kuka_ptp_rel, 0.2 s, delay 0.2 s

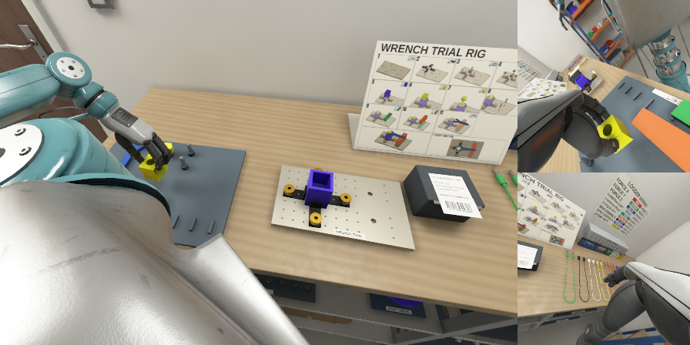R joints 145 50 -124 100 94 -64 46, 537 -279 345, 1 1 -100, 100 0 1, 96, tips 15 -12 123, 21 106 124, 4 106 125. L joints 104 134 -105 107 121 -79 -86, 157 523 103, 2 -2 -100, -58 81 -3, 35, tips 15 -22 124, 24 -71 126, 6 -72 125. Torso joints 346. Base. Head 50 50. Camera 105 59 518, 42 49 -76, 76 -65 0

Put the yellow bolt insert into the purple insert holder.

R: PTP_REL {A1 0.09, A2 0.05, A3 0.01, A4 0.13, A5 -0.02, A6 -0.05, A7 0.07}
L: PTP_REL {A1 -0.89, A2 -3.67, A3 1.03, A4 6.61, A5 -0.87, A6 5.56, A7 9.08}
L: GRIP(19.9)
